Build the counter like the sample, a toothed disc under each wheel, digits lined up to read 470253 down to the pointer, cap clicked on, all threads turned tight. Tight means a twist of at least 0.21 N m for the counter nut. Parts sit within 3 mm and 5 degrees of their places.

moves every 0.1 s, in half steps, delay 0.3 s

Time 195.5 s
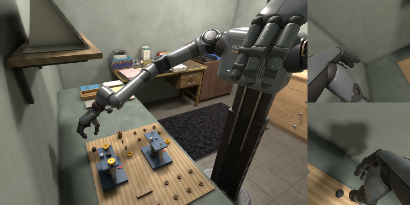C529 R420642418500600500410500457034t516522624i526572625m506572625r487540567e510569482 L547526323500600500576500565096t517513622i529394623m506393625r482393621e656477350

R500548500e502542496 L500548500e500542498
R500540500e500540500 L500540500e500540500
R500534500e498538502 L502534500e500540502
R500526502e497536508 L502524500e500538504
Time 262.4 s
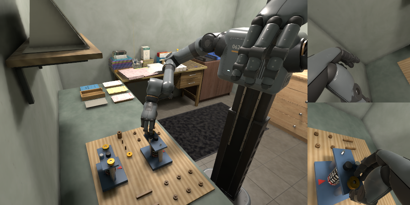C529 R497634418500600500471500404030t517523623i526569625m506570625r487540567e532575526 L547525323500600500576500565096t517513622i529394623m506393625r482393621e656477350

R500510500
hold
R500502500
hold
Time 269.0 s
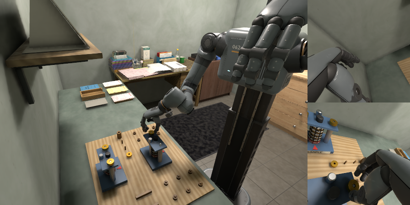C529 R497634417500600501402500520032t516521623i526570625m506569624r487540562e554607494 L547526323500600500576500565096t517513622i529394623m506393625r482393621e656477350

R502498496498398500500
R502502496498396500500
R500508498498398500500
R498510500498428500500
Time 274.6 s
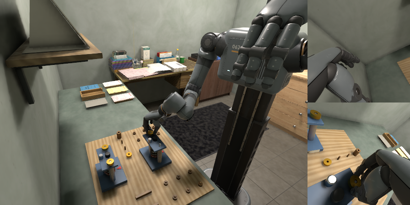C529 R498637417500600500416500554014t516529623i525565625m506554622r486543556e560609482 L547525323500600500576500565096t517513622i529394623m506393625r482393621e656477350

hold
hold
R500502500
Rt508536484i498474489m500496498
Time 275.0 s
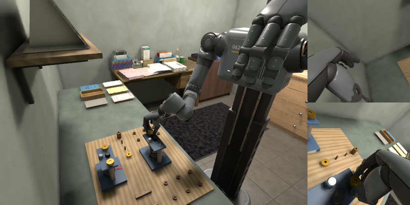C529 R498637417500600500420500560014t516529623i525565625m506554622r486543556e559609480 L547525323500600500576500565096t517513622i529394623m506393625r482393621e656477350

R498500500t503517495i499487496m500498499
R498498502t500499500i500500501m500501500
R496488502i500501500
R496476502t500499500i500502500m500502500
R496476500t500499499i500502499m500502500
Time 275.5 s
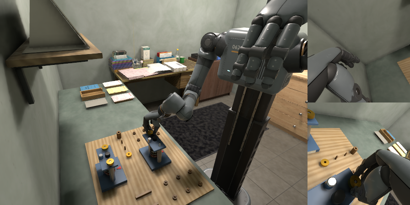C529 R498637418500600500420500560015t516528623i525565625m506554622r486543556e559609480 L547525323500600500576500565096t517513622i529394623m506393625r482393621e656477350

R498488500500498500500t500498499i500504499m500504500
R500500500500468500500t501496500i500505499m500512501r500498504
R498506498500428500500t501497501i500502500m500512502r500497506
R498506500500406500500m500510502r500498507e480484607
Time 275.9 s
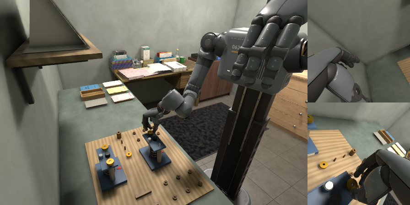C529 R497634418500600500420500560019t516526623i525568625m506556622r486543556e558609479 L547525323500600500576500565096t517513622i529394623m506393625r482393621e656477350

R500502502500398502500t500500501r500499506
R500500500500396502500r500500504
R500500496500398500500t500501500m500501500r500500503e464450600
R500498494500398500500
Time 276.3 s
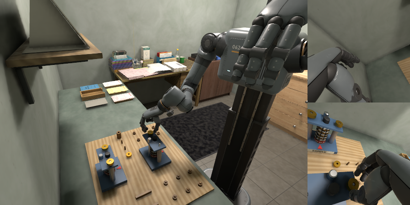C529 R496635418500600500401500511031t517522623i526571625m506569624r487541563e556608493 L547525323500600500576500565096t517513622i529394623m506393625r482393621e656477350

R500500496498396500500
R500502496498396500500
R502506498498398500500
R500508500498430500500
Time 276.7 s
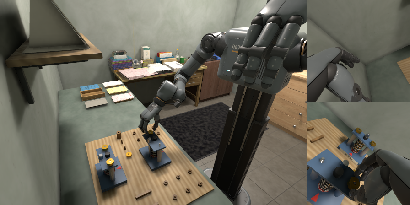C529 R496635417500600501421501439030t517523623i526570625m506570624r487540566e548597514 L547525323500600500576500565096t517513622i529394623m506393625r482393621e656477350

R498510500498472500500
R500508498
hold
hold
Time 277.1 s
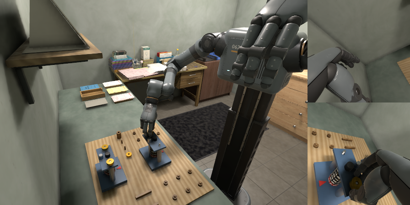C529 R496636417499600500470500405030t517523623i526570625m506570624r487541566e535581523 L546525323500600500576500565096t517513622i529394623m506393625r482393621e656477350

hold
hold
hold
R498502498t500503500i500495500m500497500
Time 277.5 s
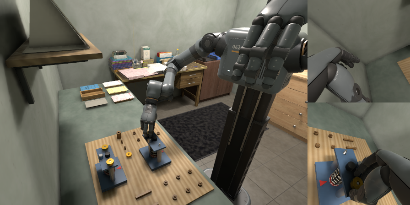C529 R497637417500600500470500405030t517523623i526570625m506570624r487541566e535581523 L547525323500600500576500565096t517513622i529394623m506393625r482393621e656477350

R496502498t500505500i499494500m500495500
R498500498500498500500i499494500
Rt500499500m500495500
Ri500499499m500495500
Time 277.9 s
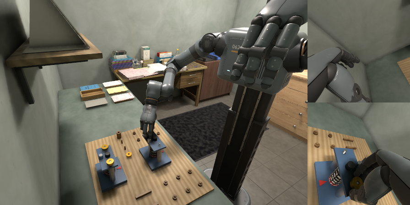C529 R496637416500600500470500405027t517524623i525568625m506569624r487541566e535581523 L547525323500600500576500565096t517513622i529394623m506393625r482393621e656477350

R498500500500504500500
R498500500500516500500m500498500
R500500502500532500500t501517496i499491498m500495497r500500499
R502500502500548500500t503533489i499483495m500488494r500500497
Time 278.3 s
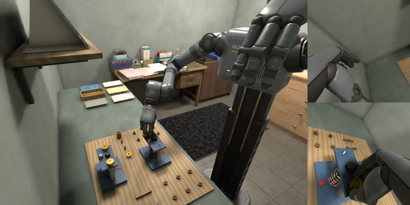C529 R496637416500600500471500404024t517523624i525566625m506563625r487541566e534581523 L547525323500600500576500565096t517513622i529394623m506393625r482393621e656477350

R502500502500554500500t506543481i498477492m500482490
R500498502500536500500t507540482r500500497
R500498500500514500500t508540482i498476491m500482491r500500497
Rt508537484i498477491m500483492
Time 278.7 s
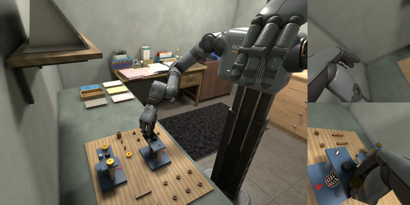C529 R496637417500600500446500416018t515527623i525564624m506561623r487541565e540587521 L547525323500600500576500565096t517513622i529394623m506393625r482393621e656477350

Rt507531488i498481493m500487494r500500497
R500500500500504500500t507529489i499483494r500500497
R500500502500526500500t508531488i498482493
R500500502500552500500r500501497
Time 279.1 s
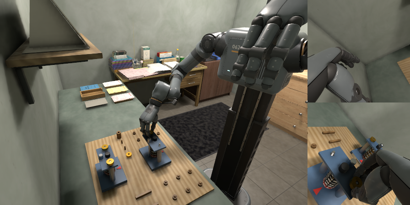C529 R496637417500600500437500423018t514528623i525564625m506560624r487541561e544591520 L547525323500600500576500565096t517513622i529394623m506393625r482393621e656477350

R500500502500564500500t506529489i499482494m500488495
R502500502500560500500t506532488i498481493m500488494e529538458
R502500502500538500500t506531488r500501499
R500500502
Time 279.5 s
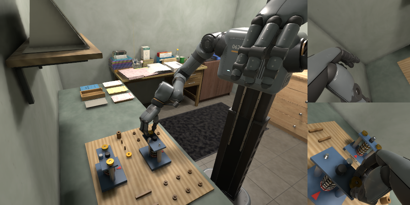C529 R496637417500600500419500441018t516527623i525564625m506559623r487541558e548596516 L547525323500600500576500565096t517513622i529394623m506393625r482393621e656477350

Rt508535485i498479492m500485493
Rt508539483i498477491m500484492r500501500
R500500502502502500500t508540481i498476490m500483491
R500500502502514500500
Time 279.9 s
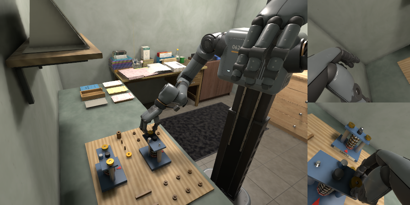C529 R496637417500600499408500461018t515527623i525564625m506560624r486542557e552601510 L547525323500600500576500565096t517513622i529394623m506393625r482393621e656477350

R500500502500528500500t508540481
R500500502500534500500
R500500502500532500500
R500500502500522500500
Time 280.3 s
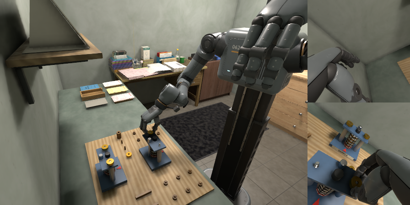C529 R496637417500600500405500468017t516528623i525564625m506559624r486543557e552602509 L547525323500600500576500565096t517513622i529394623m506393625r482393621e656477350

hold
hold
R500500502500514500500
R500500504500530498500
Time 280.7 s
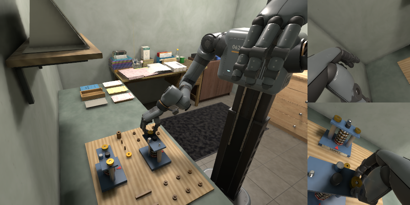C529 R496637417500600500401500486017t515528623i525564625m506559624r486543557e555605503 L547525323500600500576500565096t517513622i529394623m506393625r482393621e656477350

R500500504500536498500
R500500502500532500500
R502500502500520500500
R500500504500508500500t511540481i498476490
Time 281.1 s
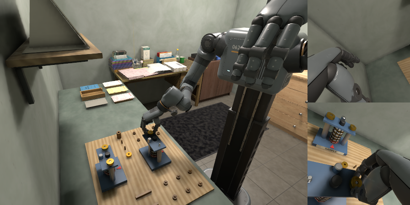C529 R496637417500600500400500500017t515528623i525564625m506559624r486543557e556606500 L547525323500600500576500565096t517513622i529394623m506393625r482393621e656477350

hold
hold
R500500502500516500500
R502500502500530498500e502504468
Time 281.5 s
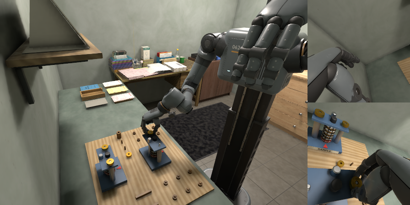C529 R496637417500600499401500512017t515528623i525564625m506559624r486543557e558608496 L547526323500600500576500565096t517513622i529394623m506393625r482393621e656477350

R502500500500536498500m500486493
R500500498500534500500i498474489m500492496
R500500500500522500500
hold
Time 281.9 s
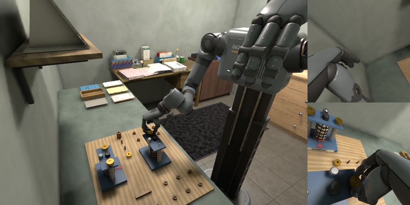C529 R497637418500600500403500525015t516528623i525565625m506554622r486543557e558608493 L547525323500600500576500565096t517513622i529394623m506393625r482393621e656477350

hold
Rt512540481i498473488
R500500500502504500500
R500500500502516500500
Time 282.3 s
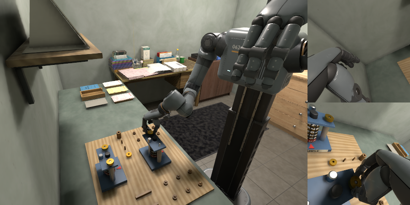C529 R497637418500600500407500537015t514529623i525565625m506555622r486543557e559609488 L547525323500600500576500565096t517513622i529394623m506393625r482393621e656477350

R500500500500528500500
R500500500500534500500
R500500500500534498500
R500500500500522498500
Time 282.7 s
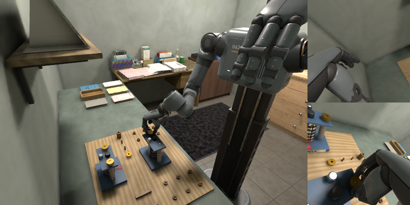C529 R497637418500600500410500544015t515528623i525564625m506555622r486543557e559609486 L547525323500600500576500565096t517513622i529394623m506393625r482393621e656477350

R498500500500510500500
Rt513540480m500492497
hold
R498500500500504500500
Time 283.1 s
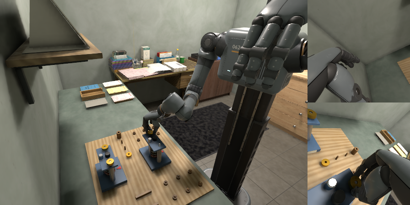C529 R497637417500600500419500559015t514528623i525564625m506555622r486543557e561610479 L547525323500600500576500565096t517513622i529394623m506393625r482393621e656477350

R498500500500516500500
R500502500500528500500
R500502500500524500500
R498500500
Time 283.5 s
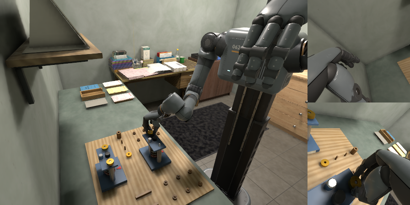C529 R497637417500600500421500561015t515528623i525565625m506555622r486543557e561610479 L547525323500600500576500565096t517513622i529394623m506393625r482393621e656477350

Rt512538481i498471487m500499500
Rt510536482i498472488m500495496
hold
R494500498t508531486i498476490m500496496
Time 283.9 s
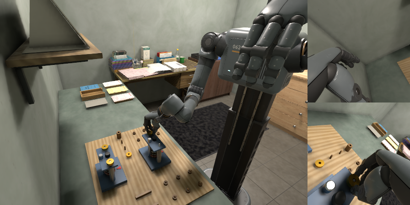C529 R498637418499600501429499571009t517531622i525565625m506548619r486543557e562609474 L547525323500600500576500565096t517513622i529394623m506393625r482393621e656477350

R492498497t503514496i499490497m500502501
R492496497t500499500i500501500m500505504
R490486499t500498500m500505504
R490474501t501498500i500501500m500504502e501498488
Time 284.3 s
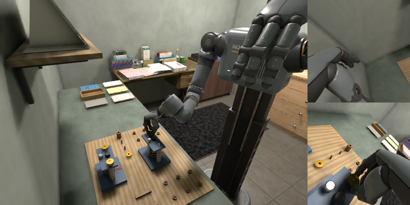C529 R498637418499600501430499571006t518532622i525565625m506544616r486543557e562609474 L547525323500600500576500565096t517513622i529394623m506393625r482393621e656477350

R492476501i500502500m500504501e505500486
R498490500500496498500t501498500i500504500m500506501
R498502498500462500500t500495500i501506499m500516503r500498504
R496506500500420502500t499495501i500503500m500516504r500499505
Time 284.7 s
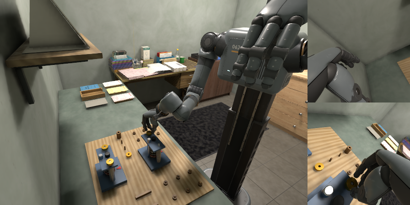C529 R496634418500600500430499571014t517528623i525567625m506549620r486543557e561609473 L547525323500600500576500565096t517513622i529394623m506393625r482393621e656477350

R498504502500396500500i500501500m500513503r500499505
R498500502500390500500i500499500m500507502r500499506e479484621
R498500500500390500500
R498500496500388500500r500499504
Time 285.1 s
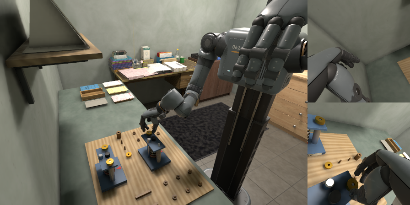C529 R495634417500600501408500539028t517524623i526572625m506565623r487542560e561610481 L547526323500600500576500565096t517513622i529394623m506393625r482393621e656477350

R500500494498388500500m500501500e454448601
R500500494498390500500
R500502496498390500500
R500506496498392500500
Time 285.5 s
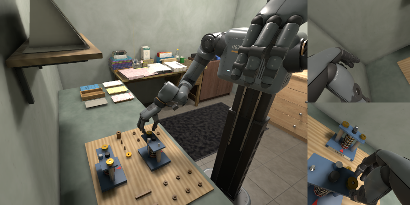C529 R495635417500600501409501458031t517523624i526571625m506569624r487540566e556605505 L547525323500600500576500565096t517513622i529394623m506393625r482393621e656477350

R500510498498426500500
R500510498498470500500
hold
R502502500
